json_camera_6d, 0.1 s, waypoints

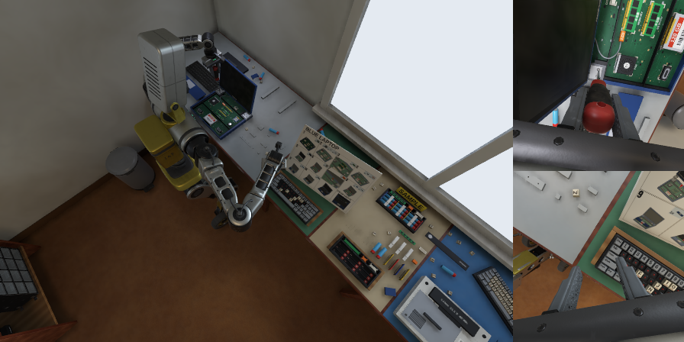R 82 -16 1207, 3 16 99, 100 3 -4, 48. L -245 -591 1453, 4 43 90, -77 59 -25, 32. Base. Camera 1268, -2 -41 -91
{"right": {"position": [0.082, -0.016, 1.207], "rotation": [0.039, -0.986, 0.162, 0.999, 0.034, -0.036], "gripper": 0.048}, "left": {"position": [-0.245, -0.591, 1.453], "rotation": [0.640, 0.684, -0.350, -0.767, 0.592, -0.247], "gripper": 0.032}, "base": [0.000, 0.000, 0.000]}

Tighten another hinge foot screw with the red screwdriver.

{"right": {"position": [0.081, -0.016, 1.207], "rotation": [0.032, -0.987, 0.156, 0.999, 0.027, -0.034], "gripper": 0.048}, "left": {"position": [-0.245, -0.591, 1.453], "rotation": [0.999, 0.002, -0.051, -0.023, 0.912, -0.410], "gripper": 0.029}, "base": [0.000, 0.000, 0.000]}
